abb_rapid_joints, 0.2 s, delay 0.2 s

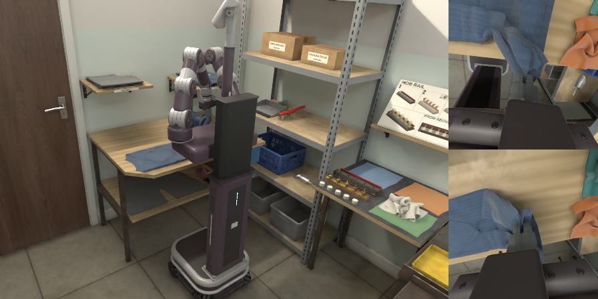R joints -10 33 -6 105 -8 49 15, 469 -145 1049, 0 -10 -100, 0 -100 10, 3. L joints -55 20 4 115 10 33 47, 265 -148 1050, 1 -17 -98, -1 -98 17, 4. Torso joints 749. Base. Camera -1246 1002 1744, 69 -59 -43, -63 -78 6
T_ROB_R: MoveAbsJ [-9.8,33.1,-5.5,104.9,-7.7,48.9,15.0], vmax, fine, tool0;
T_ROB_R: g_MoveTo 3.5;
T_ROB_L: MoveAbsJ [-55.5,20.2,4.1,114.5,10.0,32.8,47.1], vmax, fine, tool0;
T_ROB_L: g_MoveTo 3.7;
Set_torso [749.0];
Set_base [0.0,0.0,0.0];

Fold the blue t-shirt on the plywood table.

T_ROB_R: MoveAbsJ [-10.5,33.1,-5.6,104.8,-8.0,49.1,15.9], vmax, fine, tool0;
T_ROB_R: g_MoveTo 0.0;
T_ROB_L: MoveAbsJ [-55.1,19.4,4.3,115.4,10.4,32.3,46.3], vmax, fine, tool0;
T_ROB_L: g_MoveTo 5.8;
Set_base [-0.4,-37.2,0.0];
